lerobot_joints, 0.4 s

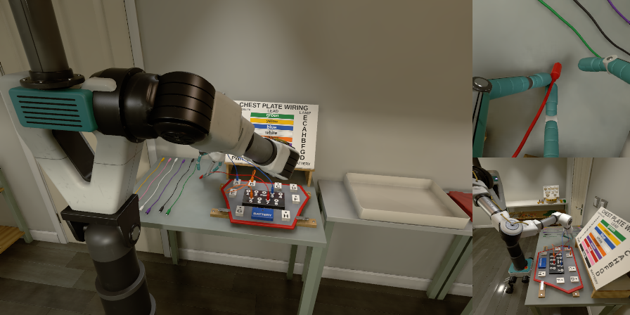R joints 47 34 -66 89 64 -57 43, 645 -64 887, 23 45 -86, 97 -1 25, 24, tips 0 -7 199, 36 21 199, -6 3 200. Torso joints 521. Base. Camera -415 -365 1549, 88 12 -46, 15 -99 2
{"j1.pos": 47.1, "j2.pos": 34.4, "j3.pos": -66.4, "j4.pos": 89.4, "j5.pos": 63.9, "j6.pos": -57.2, "j7.pos": 42.9, "grip.pos": 14, "thumb_x.pos": 0.0, "thumb_y.pos": -6.6, "thumb_z.pos": 199.3, "index_x.pos": 36.3, "index_y.pos": 21.1, "index_z.pos": 199.5, "middle_x.pos": -5.6, "middle_y.pos": 3.4, "middle_z.pos": 199.5, "t1.pos": 521.4, "forward.pos": 0.0, "left.pos": 0.0, "turn_left.pos": 0.0}

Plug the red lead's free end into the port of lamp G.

{"j1.pos": 47.1, "j2.pos": 34.4, "j3.pos": -66.4, "j4.pos": 89.2, "j5.pos": 64.0, "j6.pos": -57.2, "j7.pos": 42.8, "grip.pos": 12, "thumb_x.pos": 0.0, "thumb_y.pos": -6.2, "thumb_z.pos": 199.1, "index_x.pos": 31.3, "index_y.pos": 18.1, "index_z.pos": 199.5, "middle_x.pos": -5.2, "middle_y.pos": 2.9, "middle_z.pos": 199.3, "t1.pos": 521.4, "forward.pos": 0.0, "left.pos": 0.0, "turn_left.pos": 0.0}
